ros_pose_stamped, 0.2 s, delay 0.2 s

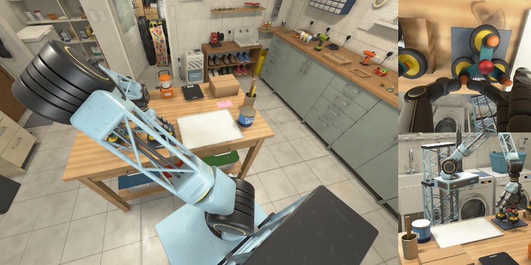R 687 54 999, 0 0 -100, -34 -94 0, 9, tips 0 -18 158, 30 114 166, 0 14 160, -30 113 167. Camera 4 160 1713, 54 -37 -76, -56 -83 0
pose: {position: {x: 0.6873, y: 0.0541, z: 0.9985}, orientation: {x: 0.985, y: -0.174, z: -0.001, w: 0.001}}
gripper: {position: 0.0088}
thumb: {thumb_x: 0.0000, thumb_y: -0.0182, thumb_z: 0.1577}
index: {index_x: 0.0303, index_y: 0.1143, index_z: 0.1658}
middle: {middle_x: 0.0000, middle_y: 0.0138, middle_z: 0.1598}
ring: {ring_x: -0.0303, ring_y: 0.1126, ring_z: 0.1666}

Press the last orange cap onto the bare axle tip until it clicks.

pose: {position: {x: 0.6869, y: 0.0537, z: 0.9874}, orientation: {x: 0.985, y: -0.174, z: -0.001, w: 0.002}}
gripper: {position: 0.0000}
thumb: {thumb_x: 0.0000, thumb_y: -0.0146, thumb_z: 0.1567}
index: {index_x: 0.0303, index_y: 0.1185, index_z: 0.1625}
middle: {middle_x: 0.0000, middle_y: 0.0087, middle_z: 0.1569}
ring: {ring_x: -0.0303, ring_y: 0.1150, ring_z: 0.1647}
